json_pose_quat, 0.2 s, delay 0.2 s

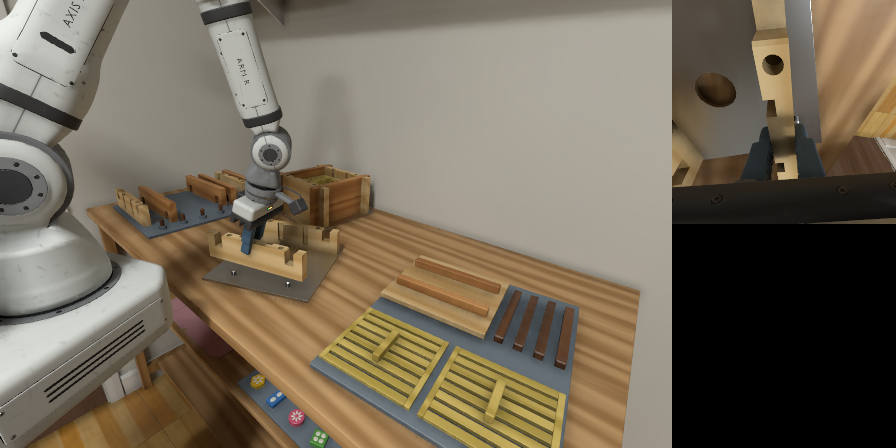R 362 -121 84, 2 30 -95, -100 7 0, 19. Base. Camera -182 -508 413, 87 31 -39, 35 -94 2
{"arm": {"position": [0.362, -0.121, 0.084], "rotation": [0.112, -0.675, 0.722, 0.102], "gripper": 0.019}, "base": [0.000, 0.000, 0.000]}

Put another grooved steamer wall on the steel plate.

{"arm": {"position": [0.352, -0.135, 0.082], "rotation": [0.104, -0.712, 0.687, 0.104], "gripper": 0.000}, "base": [0.000, 0.000, -0.001]}
